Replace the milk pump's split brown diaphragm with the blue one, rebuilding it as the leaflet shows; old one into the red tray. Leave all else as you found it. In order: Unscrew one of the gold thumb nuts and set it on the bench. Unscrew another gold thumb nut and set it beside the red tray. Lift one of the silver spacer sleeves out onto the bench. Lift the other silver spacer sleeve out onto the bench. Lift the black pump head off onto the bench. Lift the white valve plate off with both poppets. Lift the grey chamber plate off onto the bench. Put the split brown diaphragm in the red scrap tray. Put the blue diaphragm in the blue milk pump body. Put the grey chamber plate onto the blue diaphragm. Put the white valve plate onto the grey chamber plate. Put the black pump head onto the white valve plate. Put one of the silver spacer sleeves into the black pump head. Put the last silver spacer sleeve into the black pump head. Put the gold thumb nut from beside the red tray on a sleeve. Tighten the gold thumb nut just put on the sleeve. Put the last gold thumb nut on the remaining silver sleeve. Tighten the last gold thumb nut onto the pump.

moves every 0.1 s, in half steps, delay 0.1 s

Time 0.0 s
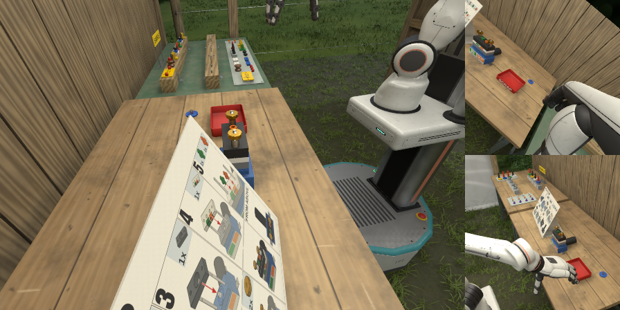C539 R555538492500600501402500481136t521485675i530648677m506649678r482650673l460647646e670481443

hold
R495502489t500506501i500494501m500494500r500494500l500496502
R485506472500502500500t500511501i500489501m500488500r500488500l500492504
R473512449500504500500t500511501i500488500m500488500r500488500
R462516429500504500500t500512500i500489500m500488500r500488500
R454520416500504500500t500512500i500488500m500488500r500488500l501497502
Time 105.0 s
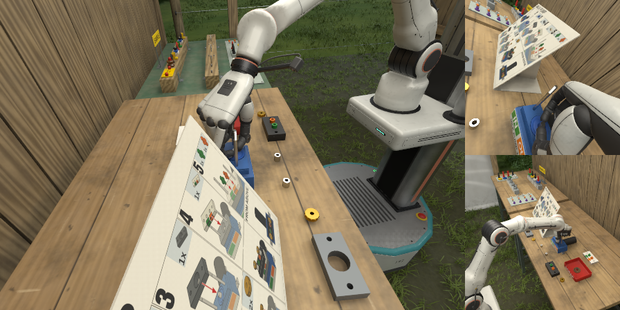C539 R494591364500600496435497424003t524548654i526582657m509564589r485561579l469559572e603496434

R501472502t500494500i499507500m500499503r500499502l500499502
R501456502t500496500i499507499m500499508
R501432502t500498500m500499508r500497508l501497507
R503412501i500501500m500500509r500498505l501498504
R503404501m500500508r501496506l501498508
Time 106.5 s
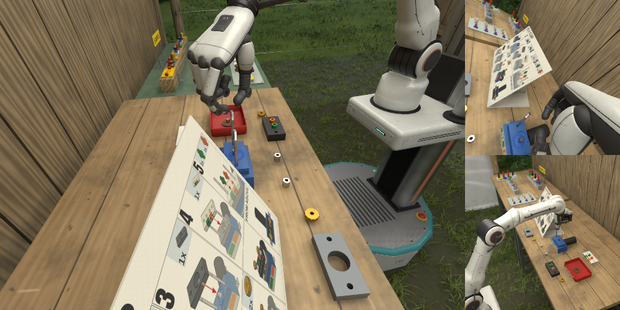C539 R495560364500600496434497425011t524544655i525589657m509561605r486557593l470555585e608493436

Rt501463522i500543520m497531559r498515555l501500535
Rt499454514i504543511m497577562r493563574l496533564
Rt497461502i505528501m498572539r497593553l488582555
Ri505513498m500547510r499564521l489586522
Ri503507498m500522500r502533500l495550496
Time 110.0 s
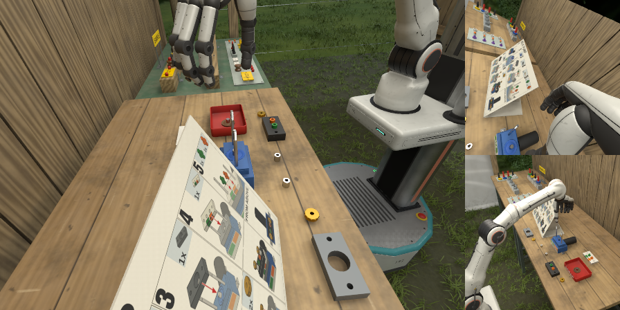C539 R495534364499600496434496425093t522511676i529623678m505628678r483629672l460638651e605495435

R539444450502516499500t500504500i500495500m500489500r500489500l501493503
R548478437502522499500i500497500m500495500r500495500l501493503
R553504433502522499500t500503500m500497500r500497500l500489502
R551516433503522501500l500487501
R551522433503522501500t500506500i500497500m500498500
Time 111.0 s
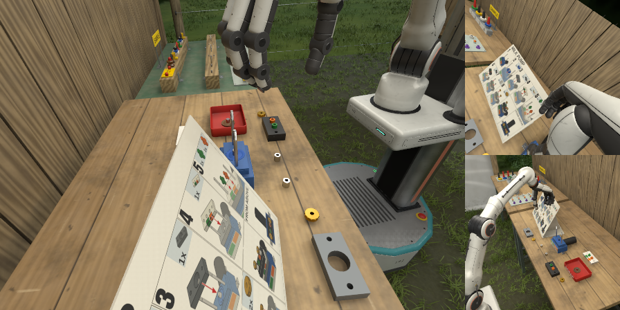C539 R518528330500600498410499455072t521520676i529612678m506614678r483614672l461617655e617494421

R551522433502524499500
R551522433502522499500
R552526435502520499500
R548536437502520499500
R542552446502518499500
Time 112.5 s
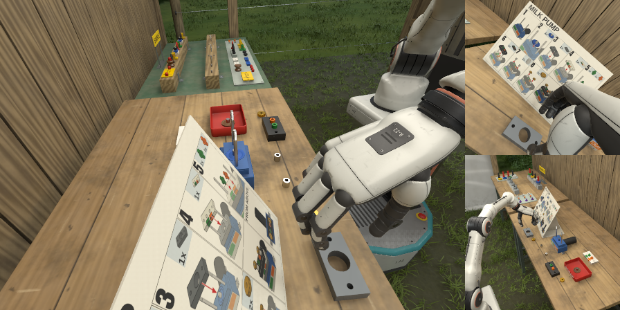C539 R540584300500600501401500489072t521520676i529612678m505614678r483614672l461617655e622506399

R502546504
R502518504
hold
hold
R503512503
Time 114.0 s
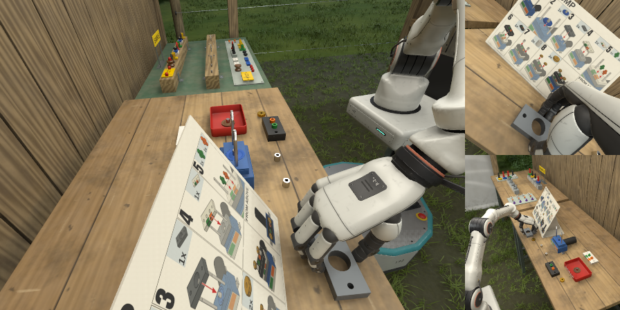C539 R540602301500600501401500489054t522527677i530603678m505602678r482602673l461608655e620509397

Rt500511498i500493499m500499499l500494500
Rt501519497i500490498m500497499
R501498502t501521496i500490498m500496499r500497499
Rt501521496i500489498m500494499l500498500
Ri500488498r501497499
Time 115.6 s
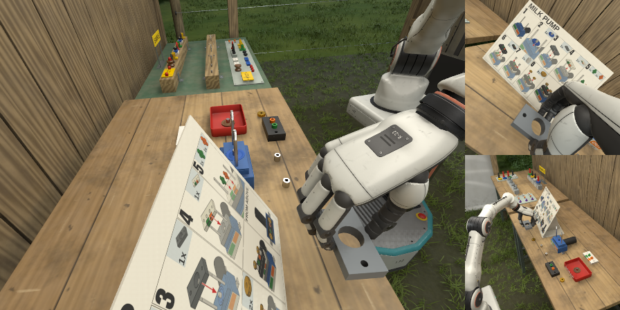C539 R540580301500600500401500489051t522529676i530601678m505600678r482599672l461599655e622505400

R485402526
R472412541
R461428559500498500500
R453444571
R448458580
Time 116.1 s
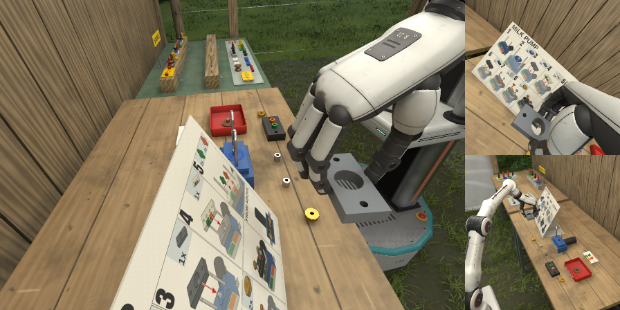C539 R534556309500600501401500489051t522529676i530601678m505600678r483599672l461599655e621501405

R446464581
R446466581500498500500
R446466581
R445466584
R447468583
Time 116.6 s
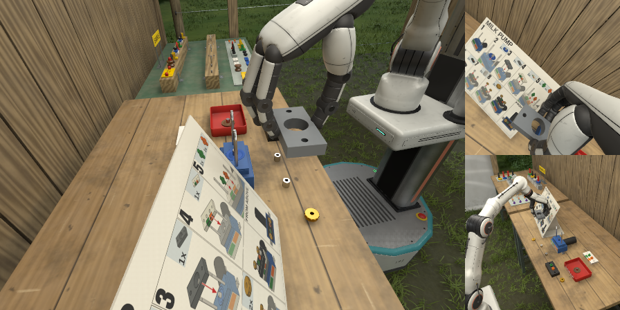C539 R519546331500600500401500487051t522529676i530601678m505600678r483599672l461599655e619495417

R446466581
R446466581500498500500
R446472581
R451482577
R461500561
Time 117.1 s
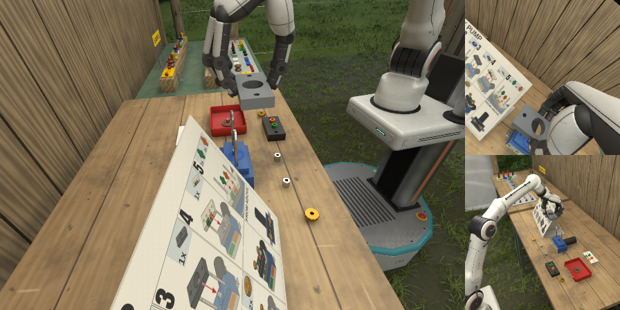C539 R503538353501600501401501486051t522529676i530601678m505600678r483599672l461599655e615492426

R470514546
R481526530501500502500
R490532522
R496536515
R498538510
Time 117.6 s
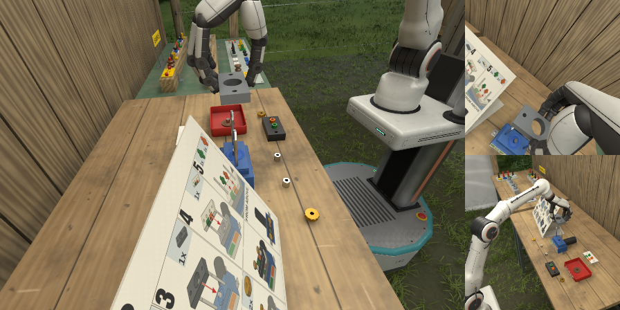C539 R496543364501600501401501486051t522529676i530601678m505600678r483599672l461599655e613492430

R498538505
R502538504
R502534504
R503528503
R502514504
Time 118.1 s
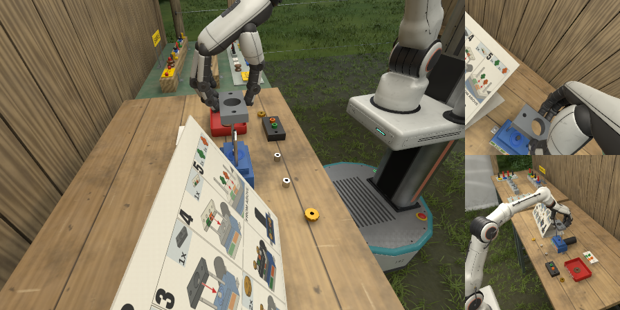C539 R495555365500600501401501486051t522529676i530601678m505600678r483599672l461599655e614491431

hold
R501496502t499520496r500498500
hold
hold
hold
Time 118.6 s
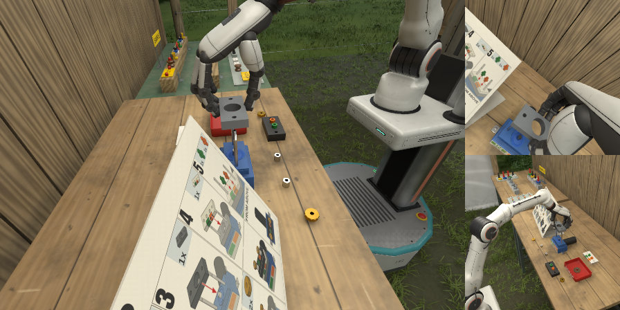C539 R495557365500600501401500486051t522529676i530601678m505600678r482599673l461599655e614491431

R503498503
R502502504498502501500
R501506502
R502510504500502500500
R503510503
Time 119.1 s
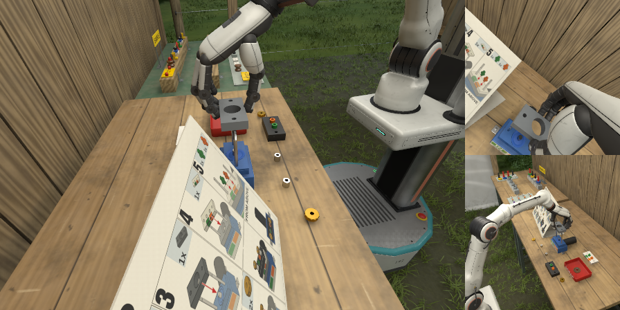C539 R495558365500600500401500487051t521529676i530601678m505601678r482599673l461599655e614491431

R503508503
R501506502
R501508502
R502510504
R503508503
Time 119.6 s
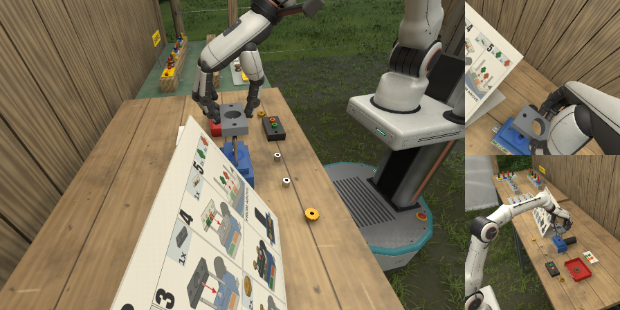C539 R495562365500600501401500487051t521529676i530601678m505601678r482599673l461599655e614491431

R502506504
R501506502
R501508502
R503508501
R502506504
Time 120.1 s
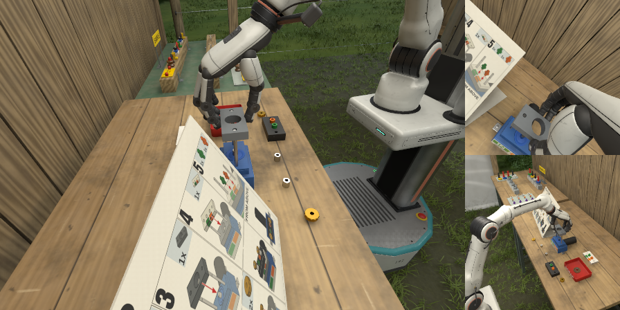C539 R495565365500600501401500487051t521529676i530601678m505601678r482599673l461599655e614491430

R499504503
R499502503
R502500499
Rt501520496i499489498r500496499
R504498500
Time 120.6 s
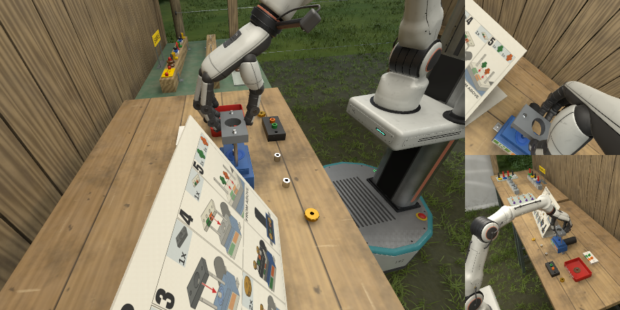C539 R495566365500600501401500487051t521529676i530601678m505601678r482599673l461599655e613492430

R505498502
R506496504
R504496505
R503496507
R501496506
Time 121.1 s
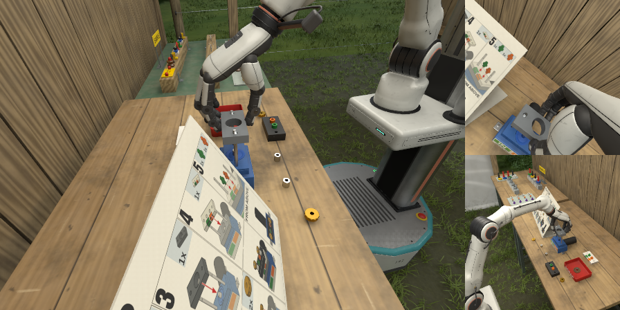C539 R495567365500600501401500487051t522529676i530602678m505601678r482599673l461599655e614491430

R500496504
R499498503
R498498501
hold
R502496499
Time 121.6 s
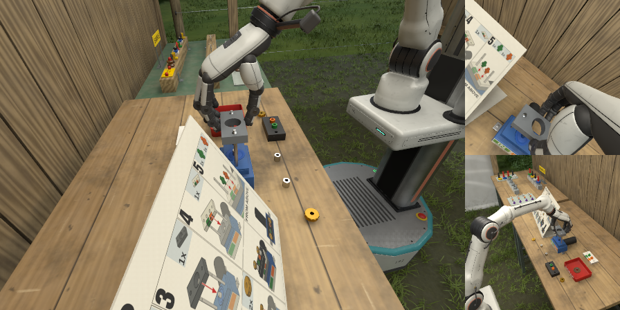C539 R495567365500600501401500487051t522529676i530601678m505601678r482599673l461599655e613492430

R503498501
R503500503
R504500505
hold
R502498504
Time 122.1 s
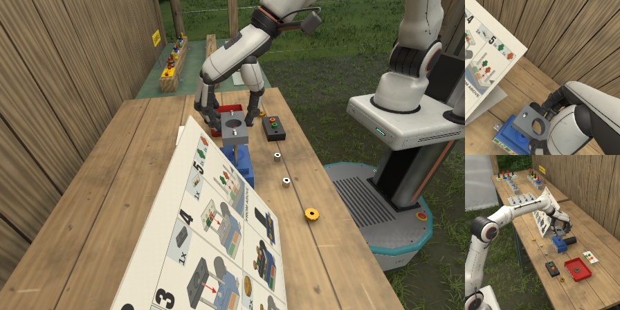C539 R495567365500600501401500487051t522529676i530601678m505601678r482599673l461599655e614491430

hold
hold
R501514502
R501532502
R503550503
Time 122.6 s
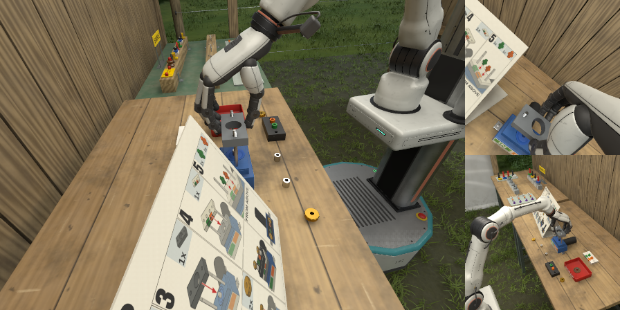C539 R495570365500600501401500487051t522529676i529601678m505601678r482599673l461599655e613492430

R503554503
R502550504
R502540504
R502528504
R503516501
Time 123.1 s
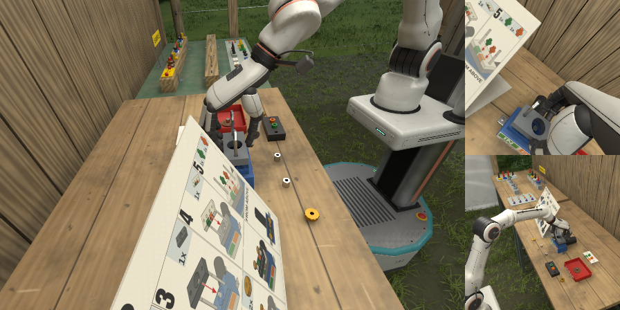C539 R495583365500600501401500487051t522529676i530601678m505601678r482599673l461599655e611493429

R503508501t499519497m501494498
hold
R502498504
hold
Rt499515497i500491498m500496498r500498499
Rt500505499i500497499m500499499r500499500
Rt500499500i500501500m500501500r500501500l500501500
Rt500499500i500501500m500501500r500501500l500502500
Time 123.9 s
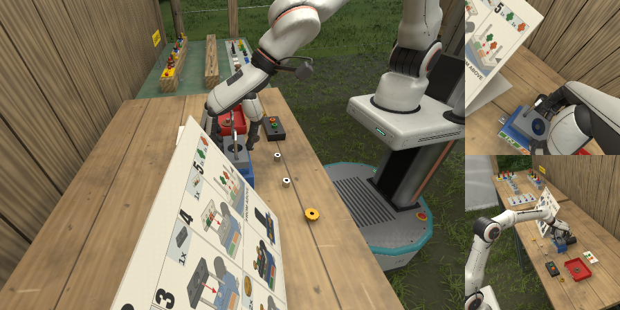C539 R495585365500600501401500487053t522528677i530602678m506601678r482599673l461599655e611493429

Rt500498500i500502500m500502500r500502500l500503500
Rt500498500i500502500m500502500r500503500l500503500
Rt500495500i500506500m500506500r500507500l500507500
R501496502t500495500i500508500m500508500r500511500l500513500
Ri500506500r500508500
Rt500499500
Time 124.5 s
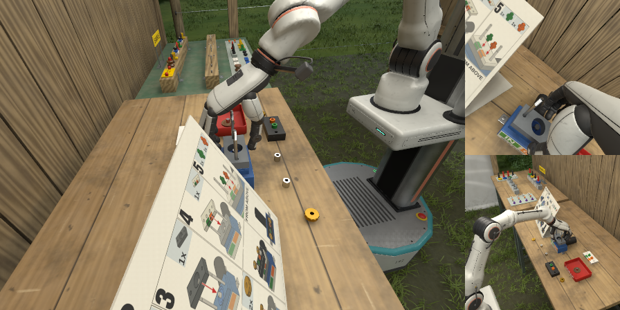C539 R495585365500600501401500487067t522522677i530610678m506609678r482610673l460612656e611493429

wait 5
R503496501
R503494501
hold
hold
R502498504
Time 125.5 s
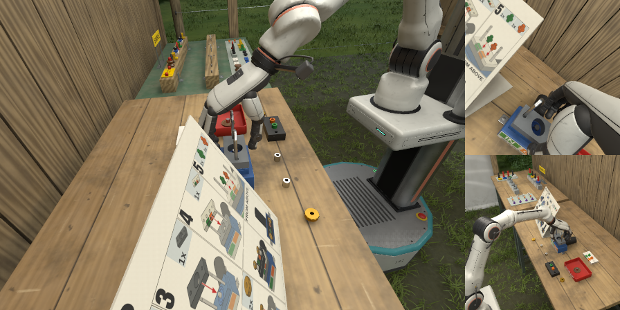C539 R495585365500600501401500487069t522521677i530611678m506611678r482611673l460615655e611493429

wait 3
R501478502t500498500i500502500m500502500r500502500l500502500
R501454502
R501428502
R501410502
R498398505
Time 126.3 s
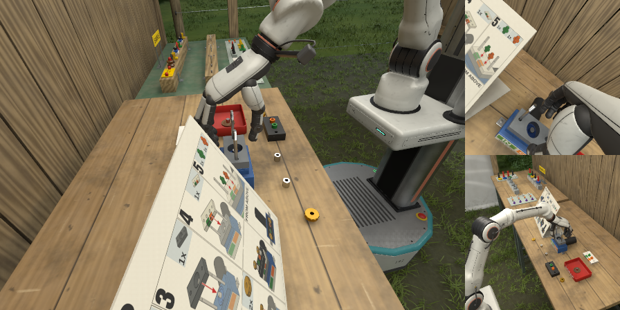C539 R495576365500600501401500487072t522520677i530613678m506613678r482613673l460616655e613492430

R491402515
R469432538
R449468562
R438502576499502498500
R438518578
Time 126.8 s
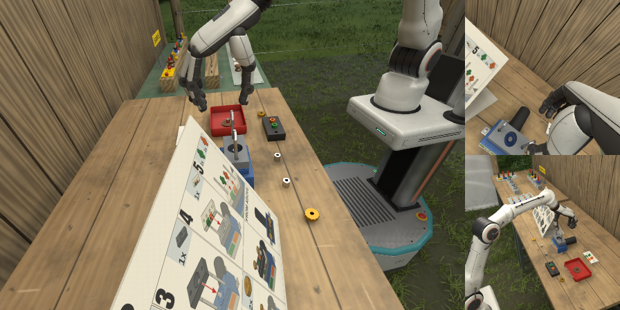C539 R488556373500600501401500487072t522520677i530613678m506613678r482613673l460616655e611492432

R438526576
R437526579
R437528579499502503500
R438528576
R440532573
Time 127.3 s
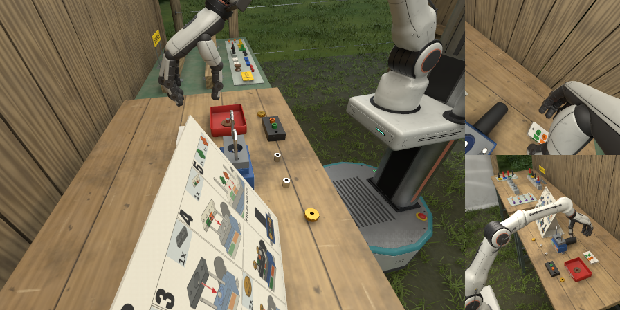C539 R471563394501600500401501488072t522520677i530613678m506613678r482613673l460616655e600498437

R442542572501502502500
R451558561
R461574546
R478586529
R491588515
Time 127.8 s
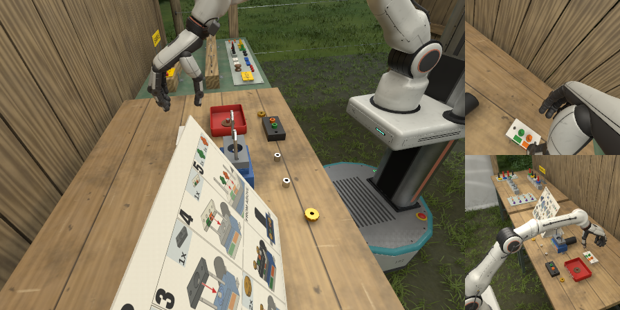C539 R456577411501600500401501489072t522520677i530613678m506613678r482613673l460616655e589507442

R500568504
R503546501
R503520501
R502506499
hold
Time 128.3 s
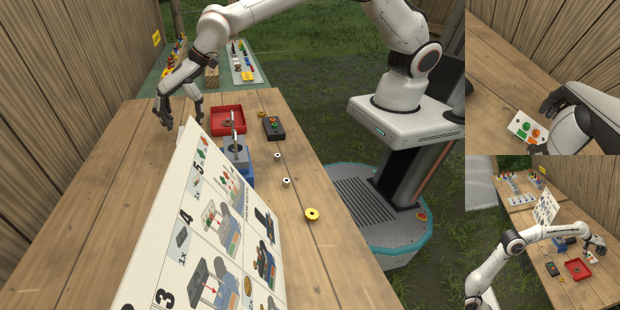C539 R454594413500600501401500489072t522520677i530613678m506613678r482613673l460616655e586510442

hold
hold
hold
R503508501
R503522503
R502530504
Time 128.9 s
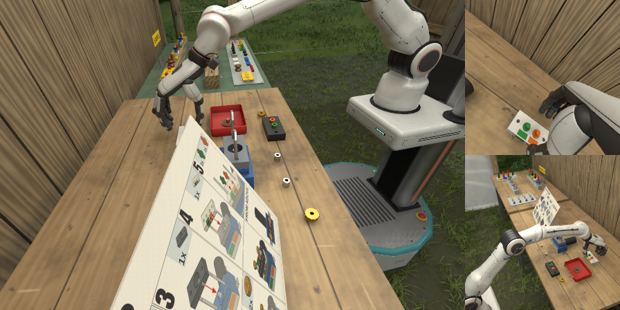C539 R454594412500600501401500489072t522520677i530613678m506613678r482613673l460616655e586510442

R501530502t500504500i500497500m500498500r500497500l501499500
R503526501t500506500i500495500m500495500r500495500l501496500
R503520501i500495500r500495500
Rt500504500i500495500m500495500r500495500l500497500
R501500502t500504500i500494500m500495500r500495500l500497500
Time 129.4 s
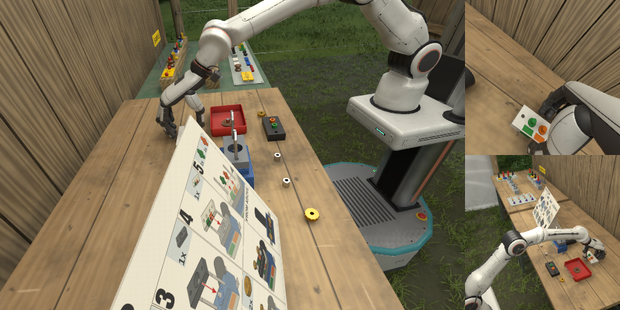C539 R454602413500600501401500489063t522524677i530609678m506609678r482609673l461613655e585511442

Ri500494500m500495500r500495500l500497500
Rt499504500i500494500m500495500r500495500l500497500
Rt499504500i500499500m500496500r500495500l500497500
Rt500499500i500501500m500495500r500495500l500497500
Rt500505499i500496499m500499500r500496500l500492500
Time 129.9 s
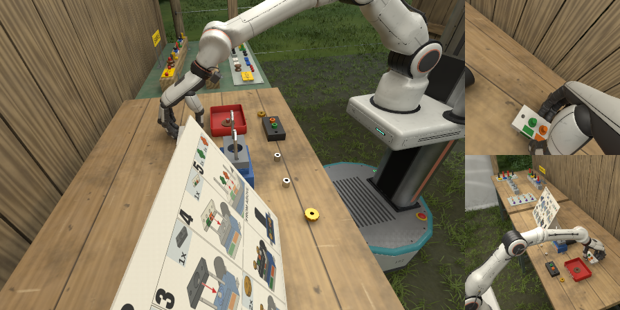C539 R454603413500600501401500489053t521528677i530602678m506602678r482601673l461609655e585511442

Rt501512498i500492499m500499499l500492500
Rt501517497i500491498m500498499
Rr501498499
Rt500517497i500491498m500496499l500498500
Rt500516497
R502498499
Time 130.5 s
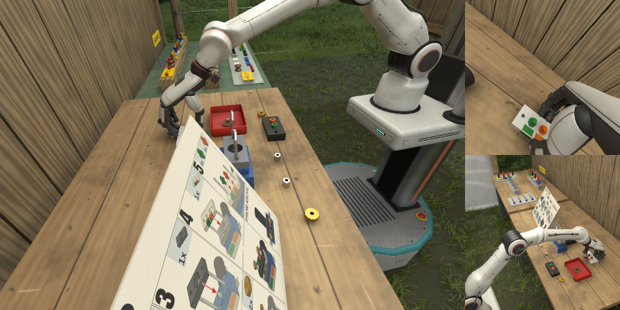C539 R454603413500600501401500489051t522529676i530601678m506601678r483599673l461599655e585511442

Rr500499500
hold
hold
R501482502
R501464502
R501438502
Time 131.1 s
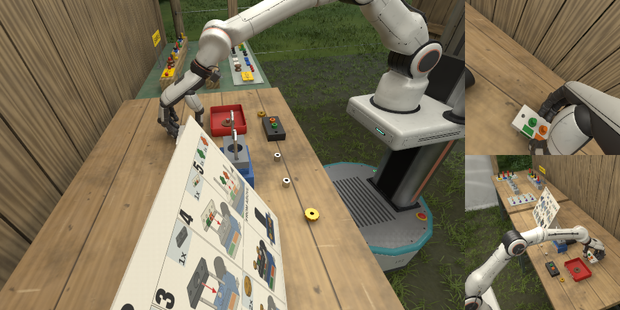C539 R454601413500600501401500489051t522529676i530601678m506601678r482599673l461598655e585511442

R503422501
R505408498
R511402491500498500500
R525408473
R538416457
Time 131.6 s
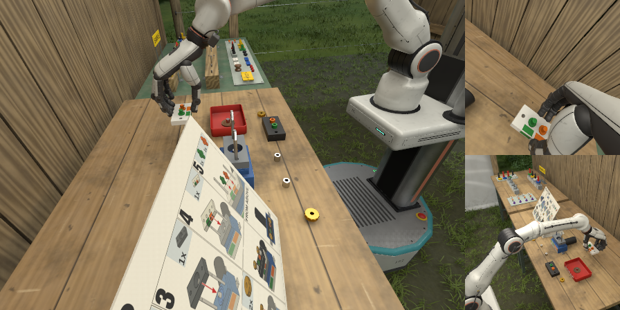C539 R456578411500600501401500489051t522529676i530601678m506601678r482599673l461598655e589507442

R551436442
R558450435
R563460430
R565460429
R565462429
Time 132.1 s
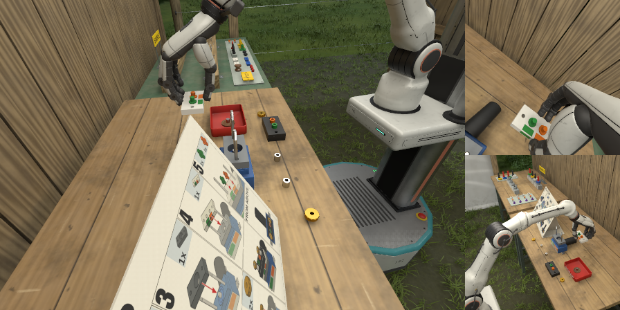C539 R470563394499600501401499489051t522529676i530601678m506601678r482599673l461598655e600498438

R563462430
R563460430
R564460432
R557466437
R552476444
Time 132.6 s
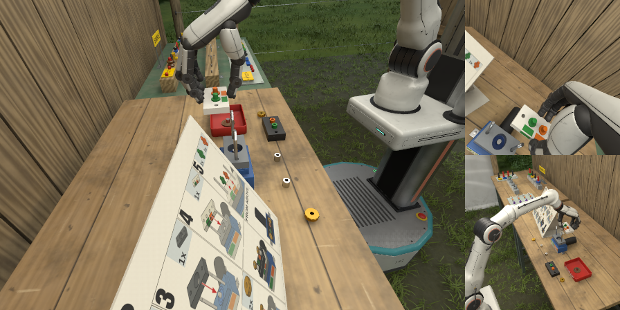C539 R487553374499600500401499489051t522529676i530601678m506601678r482599673l461598655e610492433

R539498459
R526516475
R515528489
R507526497
R503514501499500498500
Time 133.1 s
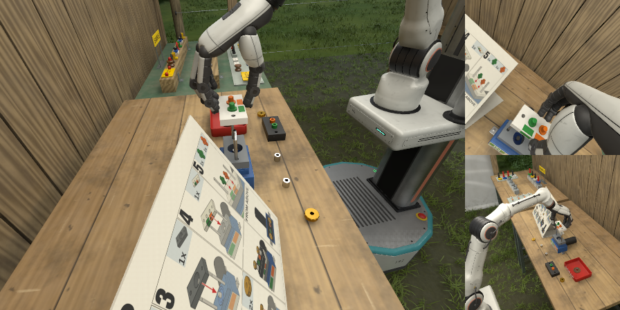C539 R495556365500600501401500489051t522529676i530601678m506601678r482599673l461598655e614491431

hold
R502498504
hold
hold
R501500502
R503504501
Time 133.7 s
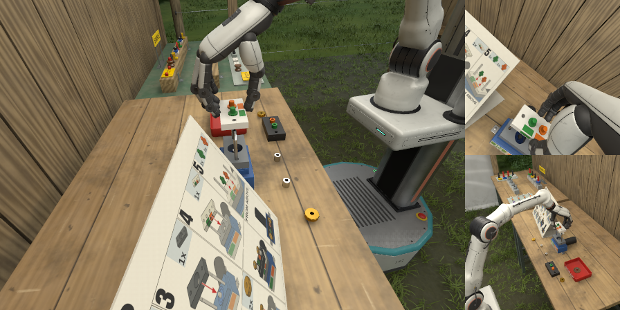C539 R495557365500600501401500489051t522529676i530601678m506601678r482599673l461598655e614491431

R503508503
R502508504
R502508504
R501508502
R501508502
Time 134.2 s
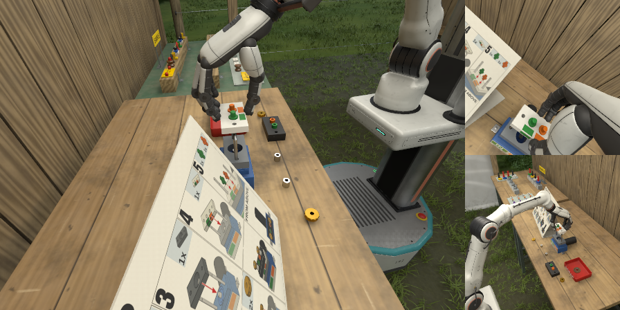C539 R495560365500600501401500489051t522529676i530601678m506601678r482599673l461598655e614491431

R502508504
R503508503
R503506503
R501508502
R501508502
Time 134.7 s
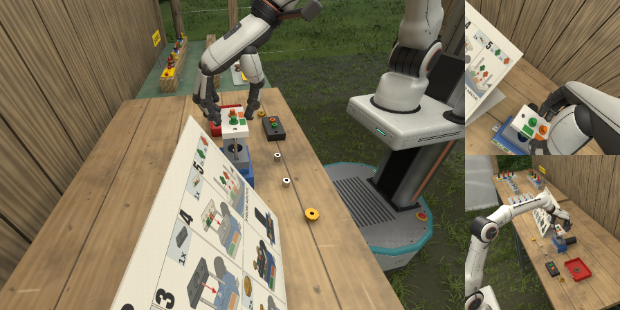C539 R495563365500600501401500489051t522529676i530602678m506601678r482599673l461598655e614491431

R502508504
R502506504
R501506502
R498504501
R500502500
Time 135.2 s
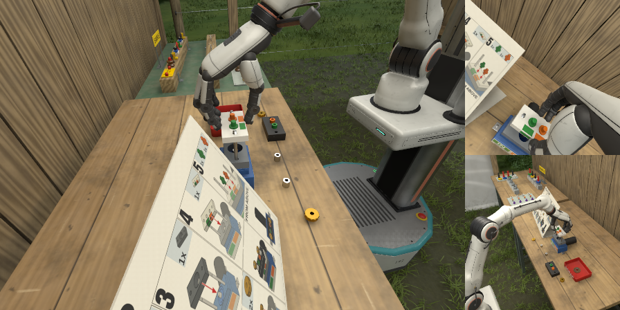C539 R495566365500600500401500489051t522529676i530601678m506601678r482599673l461598655e614491430

R503498501
R504498500
R505498502
R506496504
R504496505
